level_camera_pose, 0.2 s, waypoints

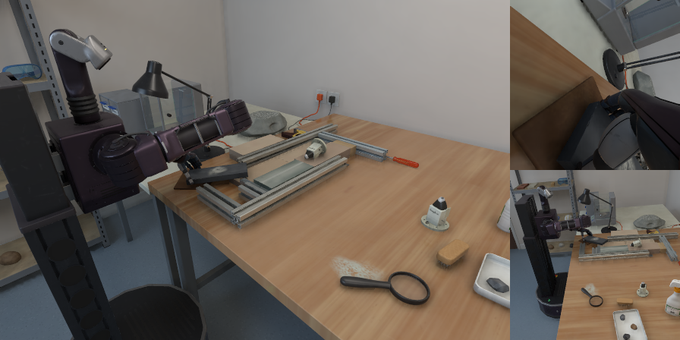R -250 527 985, 38 93 -1, -8 4 100, 81, tips 12 -11 103, 17 91 103, 3 88 106, -11 88 102, -24 84 88. Camera 552, -1 46 89, 100 3 0
R437632496538593499492504600081t500500500i500500500m500500500r500500500l500500500

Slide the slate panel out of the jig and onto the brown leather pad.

R437632497538592500492504600073t500520502i500488503m500495500r500496501
